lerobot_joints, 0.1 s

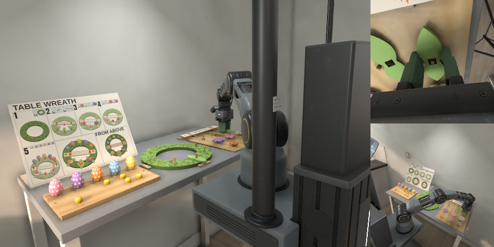R joints 35 60 49 0 71 -41, 565 -355 23, 0 0 -100, 11 -99 0, 31. Torso joints 454. Base. Camera -385 625 347, 78 -58 -21, -61 -79 -6
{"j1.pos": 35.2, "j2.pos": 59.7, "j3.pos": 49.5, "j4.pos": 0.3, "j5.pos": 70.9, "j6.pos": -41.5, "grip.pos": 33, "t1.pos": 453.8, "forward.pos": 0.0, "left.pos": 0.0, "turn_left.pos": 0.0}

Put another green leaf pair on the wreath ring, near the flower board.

{"j1.pos": 35.2, "j2.pos": 58.8, "j3.pos": 49.1, "j4.pos": 0.3, "j5.pos": 72.1, "j6.pos": -41.5, "grip.pos": 23, "t1.pos": 453.8, "forward.pos": 0.0, "left.pos": 0.0, "turn_left.pos": 0.0}
